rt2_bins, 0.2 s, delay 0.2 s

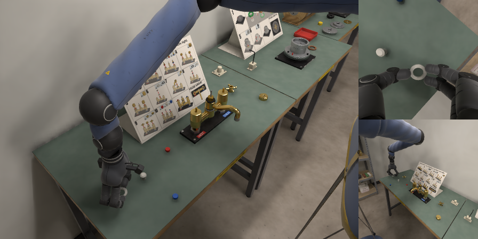R 714 155 50, 1 1 -100, -24 97 1, 29, tips 0 -27 159, 15 23 160, -15 24 160. Camera 312 507 844, 34 -64 -69, -88 -47 0

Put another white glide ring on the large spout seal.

0 121 95 143 128 128 128 232 128 128 128 128 128 128 128 128 128
